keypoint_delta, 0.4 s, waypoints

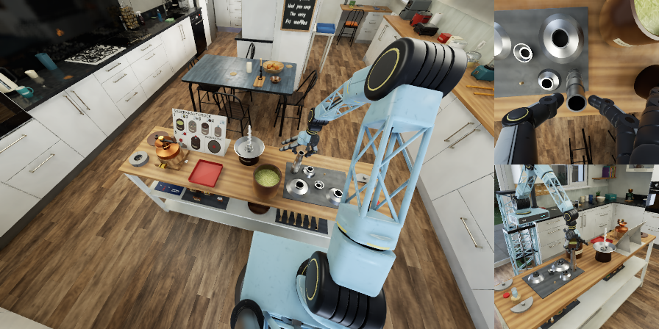R 337 782 668, -4 100 1, -94 -4 32, 43, tips 0 -35 176, 30 125 157, 0 31 178, -30 124 157. Base. Camera 993, 0 80 60, 100 0 0

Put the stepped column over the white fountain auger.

R499502499490500504514501496t500506500i500499501m500492500r500499501 B500500500
